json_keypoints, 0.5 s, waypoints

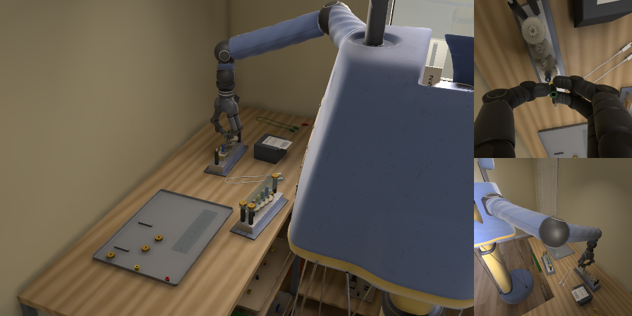R 680 -681 146, 0 1 -100, -95 32 0, 3, tips 0 -15 158, 15 9 159, -15 13 161. Base. Camera -69 1045 1127, 32 -80 -50, -93 -38 1
{"arm": {"points": [679.7, -682.8, 265.7, 690.8, -685.0, 145.6, 668.6, -677.6, 145.8], "thumb": [0.0, -15.3, 158.0], "index": [15.2, 8.8, 159.3], "middle": [-15.2, 12.5, 160.7]}, "base": [0.0, 0.0, 0.000]}

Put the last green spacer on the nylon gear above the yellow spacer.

{"arm": {"points": [688.4, -723.6, 244.4, 697.8, -727.5, 124.5, 679.1, -720.3, 124.4], "thumb": [0.0, -13.9, 157.0], "index": [15.2, 9.4, 159.1], "middle": [-15.2, 8.7, 158.9]}, "base": [0.0, -0.1, 0.000]}
